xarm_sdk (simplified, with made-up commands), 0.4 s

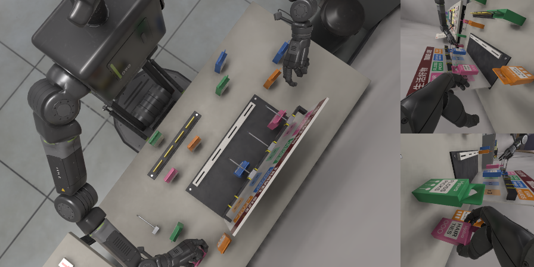R 573 -388 89, 74 2 -67, -3 100 0, 53, tips 15 12 125, 24 80 126, 6 80 125, -10 40 66, -22 39 59. L 478 340 203, 64 0 -76, 1 100 0, 70, tips 15 -4 124, 24 -89 125, 7 -89 125, -10 -40 66, -21 -39 59. Base. Camera 408 -158 1302, -8 11 -99, 81 59 0
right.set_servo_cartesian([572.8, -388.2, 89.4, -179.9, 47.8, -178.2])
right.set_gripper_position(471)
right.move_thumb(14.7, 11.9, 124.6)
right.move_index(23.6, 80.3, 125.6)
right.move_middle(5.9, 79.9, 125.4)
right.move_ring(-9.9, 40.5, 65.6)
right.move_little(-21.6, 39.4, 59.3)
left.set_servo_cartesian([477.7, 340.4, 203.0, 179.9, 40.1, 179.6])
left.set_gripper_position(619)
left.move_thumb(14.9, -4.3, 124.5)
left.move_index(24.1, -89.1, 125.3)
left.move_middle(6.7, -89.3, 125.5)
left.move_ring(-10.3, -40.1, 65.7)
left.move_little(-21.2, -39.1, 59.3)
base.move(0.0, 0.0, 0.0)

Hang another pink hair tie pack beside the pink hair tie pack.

right.set_servo_cartesian([572.7, -386.6, 95.0, -179.8, 47.7, -178.2])
right.set_gripper_position(314)
right.move_thumb(15.9, 27.6, 122.3)
right.move_index(22.7, 71.7, 124.2)
right.move_middle(6.0, 70.2, 123.7)
right.move_ring(-9.8, 40.4, 60.4)
right.move_little(-20.1, 39.5, 55.1)
left.set_servo_cartesian([477.8, 340.4, 202.8, 179.9, 40.2, 179.6])
left.move_thumb(14.9, -4.3, 124.4)
left.move_index(24.1, -89.3, 125.2)
left.move_middle(6.7, -89.5, 125.5)
left.move_ring(-10.4, -40.0, 65.6)
left.move_little(-20.8, -39.5, 59.3)
